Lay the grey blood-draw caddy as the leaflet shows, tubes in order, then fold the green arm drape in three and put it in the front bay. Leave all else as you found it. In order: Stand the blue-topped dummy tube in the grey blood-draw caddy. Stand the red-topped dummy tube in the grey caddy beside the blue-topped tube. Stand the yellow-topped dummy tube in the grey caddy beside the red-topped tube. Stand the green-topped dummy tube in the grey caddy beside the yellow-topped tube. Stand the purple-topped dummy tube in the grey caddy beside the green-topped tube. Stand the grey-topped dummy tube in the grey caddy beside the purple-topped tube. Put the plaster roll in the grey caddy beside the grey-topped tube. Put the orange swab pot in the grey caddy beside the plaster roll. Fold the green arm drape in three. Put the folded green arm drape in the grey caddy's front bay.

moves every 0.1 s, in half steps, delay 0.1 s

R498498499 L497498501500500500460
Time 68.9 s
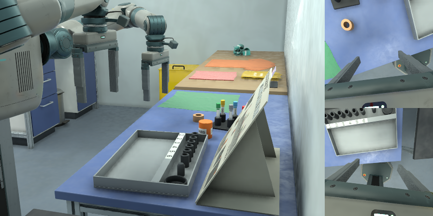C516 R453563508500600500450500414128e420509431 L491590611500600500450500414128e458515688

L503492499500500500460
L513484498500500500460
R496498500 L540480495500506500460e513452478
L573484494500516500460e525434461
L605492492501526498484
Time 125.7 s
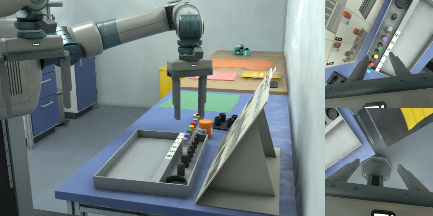C516 R423563471500600500418500443128e361509415 L518586533500600499406499465068e511515619

L522502636
L524502637
L523502634e446630564
L521500626e447584555
L519498611e449534558
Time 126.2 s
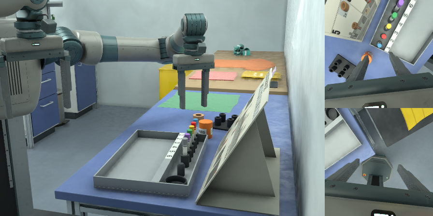C516 R423563471500600500418500443128e361509415 L523587562500600498406499466068e501551639

L517496598e454506554
L517498593e453492556
L519498606e447490559
L521500622e437494563
L524504633e430502563
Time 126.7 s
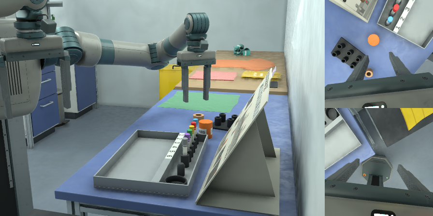C516 R423563471500600500418500443128e360509415 L527587585500600499406499465068e489555652

L524512633e433506556
L522530629e436516546
L520550616e442528536
L516574588e448540525
L509586556
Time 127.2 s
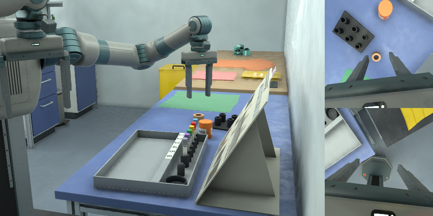C516 R423563471500600500418500443128e361509415 L533592613500600499406499465068e474558664

L503576527
L499554509
L499528502
hold
hold
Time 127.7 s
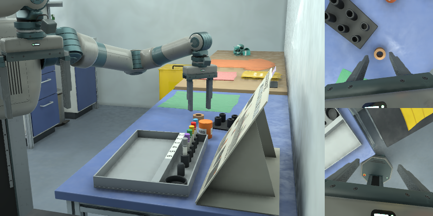C516 R423563471500600500418500443128e360509415 L534606620500600500406500465068e467564667

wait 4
L498498499
hold
hold
hold
L494506499500498500500
L490518497
L490528497
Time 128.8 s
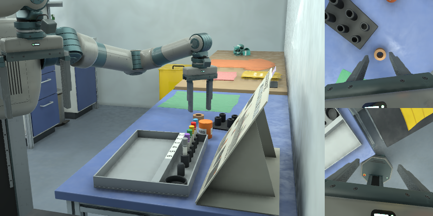C516 R423563471500600500418500443128e361509415 L534607620500600500406500465068e467564667

L494530499501498498500
L496528500
L497522501
L497514501
hold
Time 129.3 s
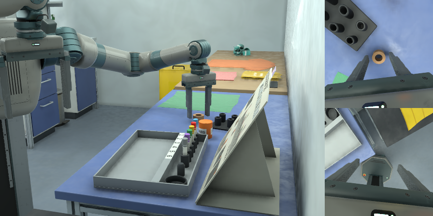C516 R423563471500600500418500443128e361509415 L533614620500600500407500464068e465566667

hold
hold
L498496499500500500472
hold
hold
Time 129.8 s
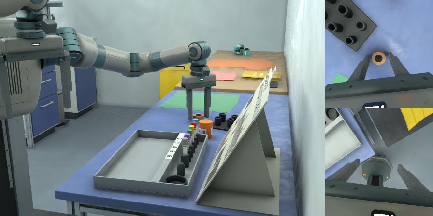C516 R423563471500600500418500443128e361509415 L533615620500600500407500464047e465567667

L497498501
L497496501
L497482501500500500495
L497464501
L498434496
L495408488
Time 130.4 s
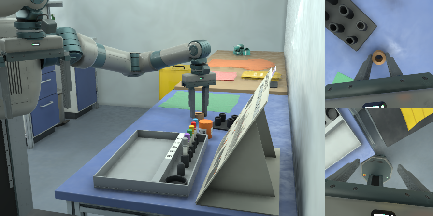C516 R423563471500600500418500443128e361509415 L533612620500600500407500464043e466566667

L491394464e541468485
L486394441500498500500e552456479
L479412413500488500500e561450471
L475432393499480502500e565454464
L473458380499472502500e566458458
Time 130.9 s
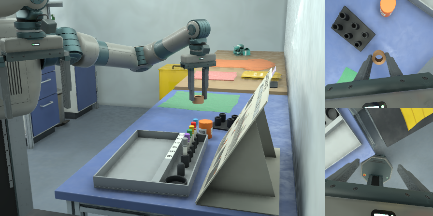C516 R423563471500600500418500443128e361509415 L532592611501600500408501462043e474559663

L473476373499470502500e570468448
L472488370499470502500e571470442
L471494367497470501500e570466437
L471496367498470499500e570458432
L471498367498468499500e568446431
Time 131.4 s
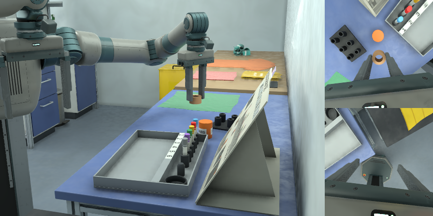C516 R423563471500600500418500443128e361509415 L526586580500600501420501441043e493549649

L469498368497468501500e566438423
L471498367497468501500
L471498367497470501500
L471498367498470499500e554404400
L471498367497470501500
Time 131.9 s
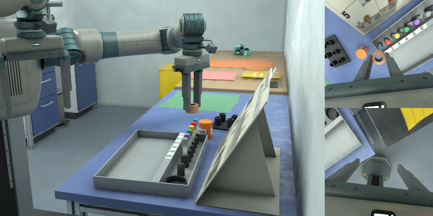C516 R423563471500600500418500443128e361509415 L521586554500600501434501425043e505536634

L473496368498468499500
L471498367497468501500e532396378
L472498365496470500500
L474498366496470500500
L473500368498470499500e505412357
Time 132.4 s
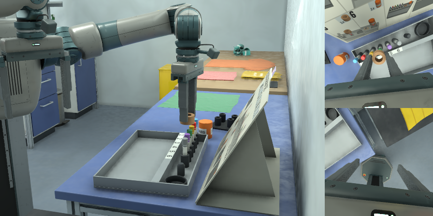C516 R423563471500600500418500443128e361509415 L515586524500600501454501411043e514514608

L473506368498468499500
L475516372498470499500
L479544397497478498500e492464379
L486568429e495488406
L493572464
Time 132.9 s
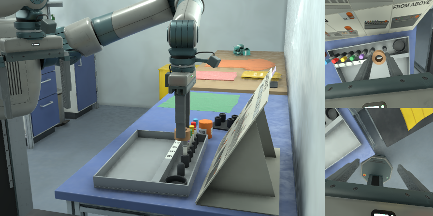C516 R423563471500600500418500443128e361509415 L510590497500600502474502403043e514499578

L498558487
L499532497497500501500
hold
hold
hold
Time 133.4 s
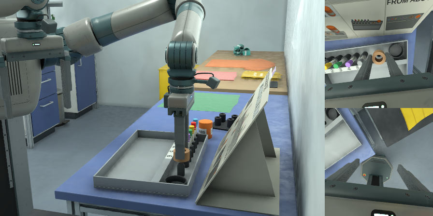C516 R423563471500600500418500443128e361509415 L509601492500600500476500403043e515500571

L496506502
L495516504
L495534504e499504481
L495548501e497500470
L496552500e499504467
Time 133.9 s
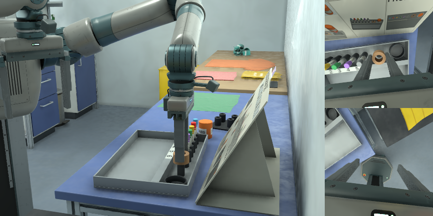C516 R423563471500600500418500443128e361509415 L509604493500600500476500403043e515501570

L497546501
L499530502
hold
hold
hold
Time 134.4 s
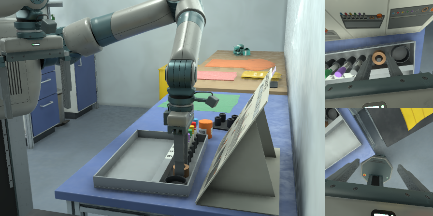C516 R423563471500600500418500443128e361509415 L509613493500600500476500403043e515502566

hold
hold
hold
hold
L497498501500500500510
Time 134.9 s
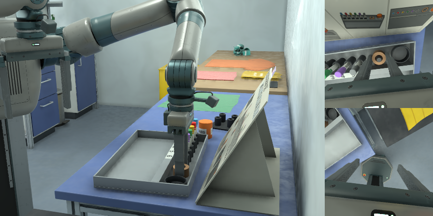C516 R423563471500600500418500443128e361509415 L509613493500600500476500403043e515502566

hold
hold
L497488501
L497474501
L497446501
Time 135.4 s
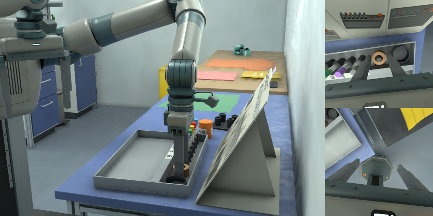C516 R423563471500600500418500443128e361509415 L509613493500600500476500403053e515502566

L497416501
L499394509
L505384526
L515400557e493478579
L526430590e500504607
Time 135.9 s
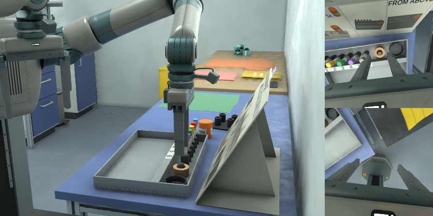C516 R423563471500600500418500443128e361509415 L509595494500600500476500403053e512494573

L535462614
L540484625
L541494628
L541498628
L541498628e489588626
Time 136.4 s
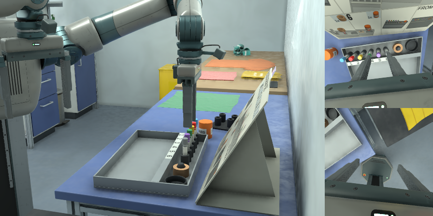C516 R423563471500600500418500443128e361509415 L517586518500600499476499403053e512499601

L541500628e485608621
L541500628e480632613
L541502628
L541508628
L541516628
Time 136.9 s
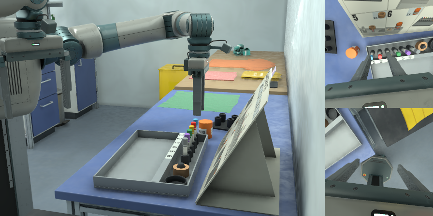C516 R423563471500600500418500443128e361509415 L526586545500600499476499403053e508526629

L535532618e459648546
L532548604e456604544
L523554579e462550540
L515550550e474514533
L506534525e486496520
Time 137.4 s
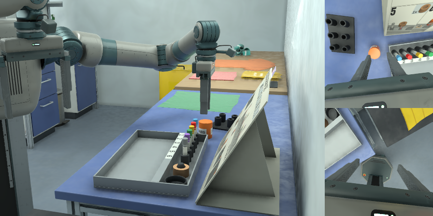C516 R423563471500600500418500443128e360509415 L534594569499600499476498403053e498556641

hold
hold
hold
hold
L497500501501500498517
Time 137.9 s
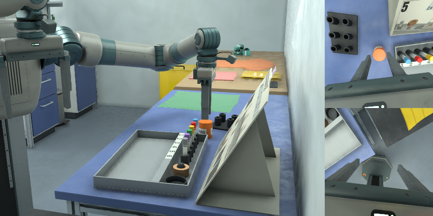C516 R423563471500600500418500443128e361509415 L535598572500600500476500403053e496556644

L497506501
L496516500
L497530498
L497538498
L497538498
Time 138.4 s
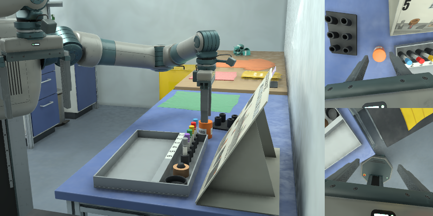C516 R423563471500600500418500443128e361509415 L535601572500600500476501403070e496557644

L496530500
L497516501
hold
hold
hold
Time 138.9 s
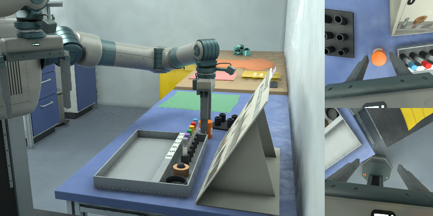C516 R423563471500600500418500443128e361509415 L535608572500600500476501403070e495559645

L497498501500500500474
hold
hold
hold
L497494501
L497482501500502500495
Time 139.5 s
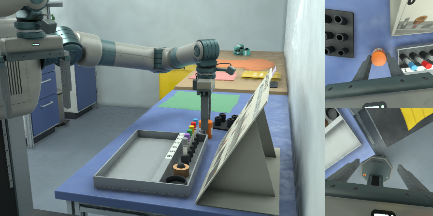C516 R423563471500600500418500443128e361509415 L535608572500600500476501403047e495559645

L498464499
L496436495
L494412490
L488394470
L479394448
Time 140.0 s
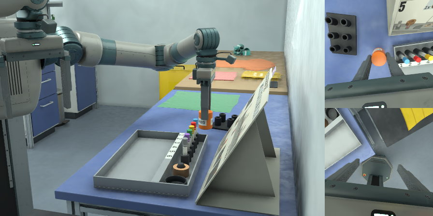C516 R423563471500600500418500443128e361509415 L534596571501600500475500403047e497556643

L470408420
L464432400
L459456388
L456474381
L456486377e533386413
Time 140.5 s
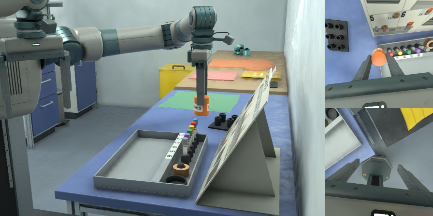C516 R423563471500600500418500443128e361509415 L528580551501600502475502403047e506533632

L456494374
L456500374
L456500374
L456500374
L457500372
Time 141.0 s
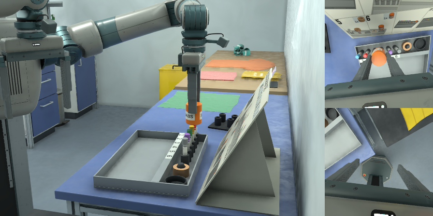C516 R423563471500600500418500443128e361509415 L519579524500600502475502403047e512509610

L457500372e505448369
L456500374e500458370
L456502374e495468370
L457506375e491476369
L460522379
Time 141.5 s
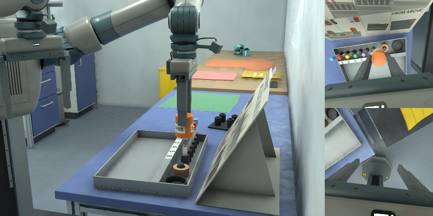C516 R423563471500600500418500443128e361509415 L510580496500600501475501403047e513496582

L463544390
L471568416
L481584445
L490578473
L496558491
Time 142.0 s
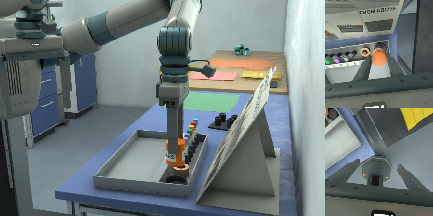C516 R423563471500600500418500443128e361509416 L504592476500600501475501403047e511496557

L497530498
hold
hold
hold
hold
L499504502498498499500e504512500
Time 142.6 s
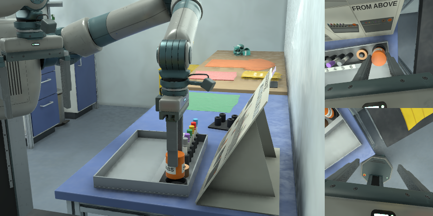C516 R423563471500600500418500443128e361509415 L504598476500600500475500403047e512499554

L499512502
L498522503
L497528501
L497528501
L497524501
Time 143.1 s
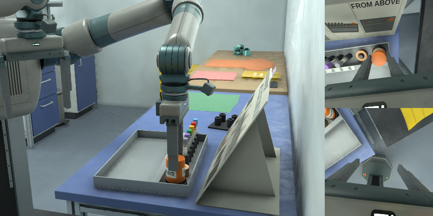C516 R423563471500600500418500443128e361509415 L504602476501600500476500403047e513502554

hold
L497506501
hold
hold
hold
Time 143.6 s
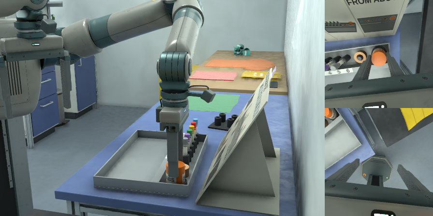C516 R423563471500600500418500443128e361509415 L504605476501600500476500403047e513503554

hold
R497498501500500500460 L497498501500500500523
R497498501500500500460
R497498501500500500460
R497498501500500500460
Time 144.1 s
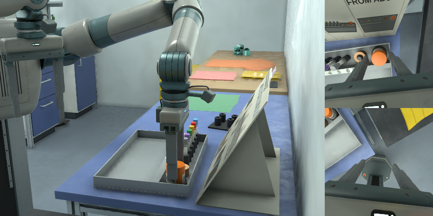C516 R423563471500600500418500443088e361509416 L504605476500600500476500403070e513503553

R497498501500500500460
R497498501500500500486
hold
hold
R498500503500502500500 L499490502
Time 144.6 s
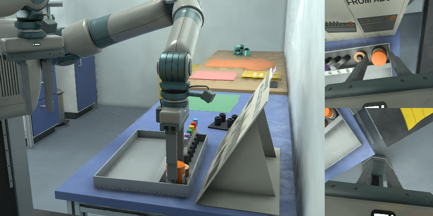C516 R423563471499600500418500443039e361509416 L504605476500600500476500403070e513503554

R499502509500508500500 L499476502
R503508515500518500500 L497452505
R505512526499528497500 L497422510
R509516533499536497500 L496412523500506500500e496468535
R509520540500542500500 L495422536500516500500e502478548
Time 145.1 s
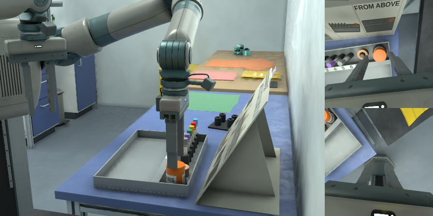C516 R424565474500600500412500453039e363509416 L504596477501600500476500403070e512500556

R511522541500544500500 L495448548500528500500
R512522542500546500500 L496468551500538500500
R512522542500546500500 L496482551502542501500
R512520542501546498500 L495488548502544501500
R512520542501546498500 L493494547501544498500e500494539
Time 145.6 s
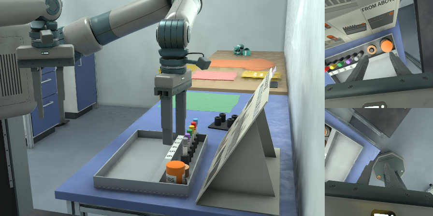C516 R427570483499600500401499485039e369507421 L504587487500600499453499412070e513497568

R512520542501546498500 L494496550501544498500e498492538
R512522542500546500500 L494496550501544498500
R512520542500546500500 L494496550502546501500
R512522542500546500500 L496498551500546500500
R512522542501546498500 L496498551500544500500
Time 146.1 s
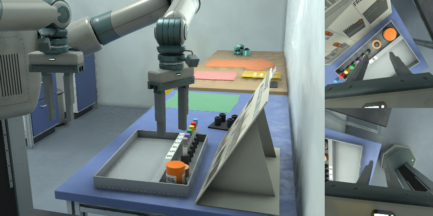C516 R431575492500600500402500521039e377506426 L503586498500600499426500433070e513496578

R511522541501546498500 L494498550500544500500
R510522543500546500500e530492527 L495498548503544499500
R511520541500546500500 L495498548503544499500
R512520542500546500500 L494500550501544498500
R512520542501546498500 L494498550500544500500
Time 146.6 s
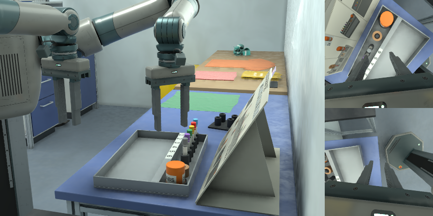C516 R434580501499600500416500554039e384504432 L502587508500600500408500462070e514500590

R511520544499546497500 L494498550500546500500
R512520542498546499500 L494498550500546500500e500532551
R512520539500544500500 L495498548500544500500e499534548
R510516534500536500500 L497498549501544498500e498534550
R506512525501526498500 L495498548503544499500e498530547
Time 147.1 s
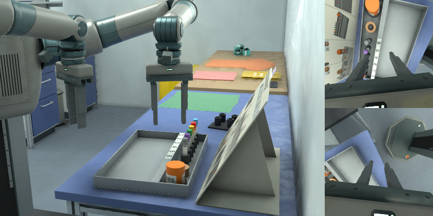C516 R437585511500600500439500579039e391503440 L502587519500600499400500496070e514506602

R501508514501516498500 L494498550503544499500
R499502506501508498500 L494498550502544501500
R498500503 L494498550500544500500
L496498551500544500500
R497498501500500500500 L494498550501546498500
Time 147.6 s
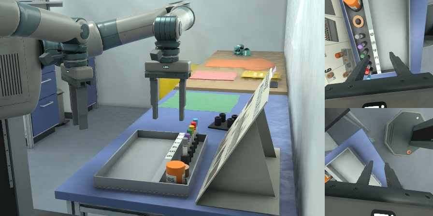C516 R438586513500600500447500585039e393503442 L501587530500600499404500530070e513514613

R497498501 L495498548501546498500
L495498548501544498500
L495498548500544500500
L494498550502544501500
L494498550502544501500
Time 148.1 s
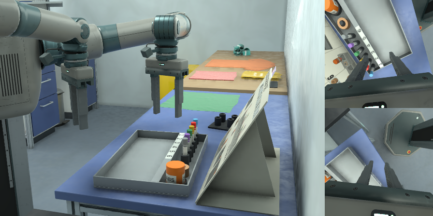C516 R438586513500600500447500585039e393503442 L500587541500600499420501560070e510523624

L495498548503544499500
L496498546501540498500
L496498539501534498500
L496498530500526500500
L496498519500516500500
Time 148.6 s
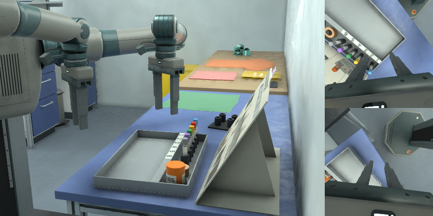C516 R438586513500600500447500585039e393503442 L500587551500600499442501582070e506535633

L498498508500508500500
L496498502
hold
hold
hold
hold
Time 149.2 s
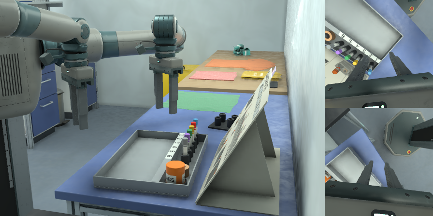C516 R438586513500600500447500585039e393503442 L500587552500600499447501585070e505538635

R495498501
R495496501
hold
hold
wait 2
B499504503
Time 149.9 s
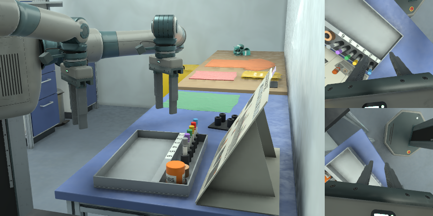C516 R438586513500600500447500585039e393503442 L500587552500600499447501585070e505538635

B498511509
B497518515
L501500505500500500500 B495526521
B493533527
B492539533
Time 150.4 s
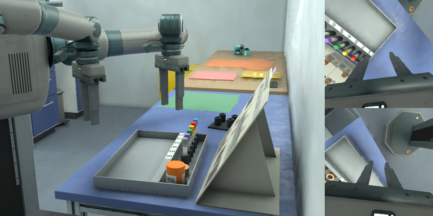C516 R446586524500600500443500582039e403503450 L506587566500600500442500582070e506538647

B490545538
B489550542
B488554545
B487557548
B486560551
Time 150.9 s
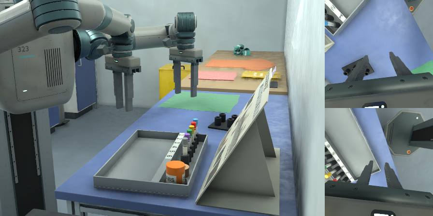C516 R468586560500600500431500572039e436503478 L521587611500600500430500572070e508538688

B486562553
B485563553
B485563553
B486562552
B486560551
